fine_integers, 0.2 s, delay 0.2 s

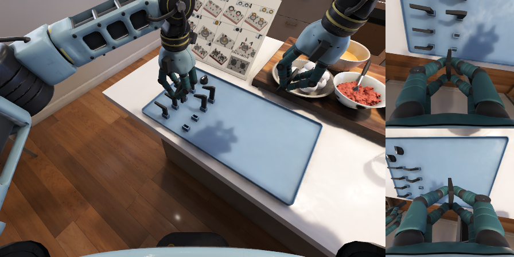R 470 -236 242, 15 12 -98, -53 -83 -18, 1, tips 19 -7 130, 19 10 130, -19 10 130, -19 -7 130. L 497 37 179, 0 0 -100, -48 -88 0, 1, tips 19 7 130, 19 -10 131, -19 -10 130, -19 7 130. Base. Head 0 55. Camera 127 -1 525, 57 0 -82, 0 -100 0
47003,-23571,24209,-28516,8491,-1604,77,1890,-666,13016,1857,1031,13041,-1857,959,13046,-1857,-729,13045,49713,3744,17945,-30417,7737,27,66,1894,672,13014,1857,-1014,13103,-1857,-987,13025,-1857,716,13011,0,0,0,13,9601

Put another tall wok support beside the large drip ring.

46998,-23563,24288,-28512,8487,-1616,0,1888,1942,11411,1857,-3218,9396,-1857,-3337,9049,-1857,3313,9427,49662,3761,21490,-31914,-3895,-573,0,1894,-2228,11014,1857,3386,9203,-1857,3151,9501,-1857,-3282,9512,-7,25,3,18,9599
